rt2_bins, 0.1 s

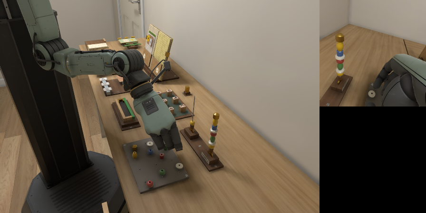R 612 156 71, 16 34 -93, 90 -43 0, 19, tips 22 29 129, 23 82 130, 8 53 90, -14 48 80. Camera 979 -216 528, -64 55 -54, 65 76 0

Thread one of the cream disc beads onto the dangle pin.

0 133 121 126 124 130 133 225 128 125 128 128 128 128 128 128 128 128 128 128
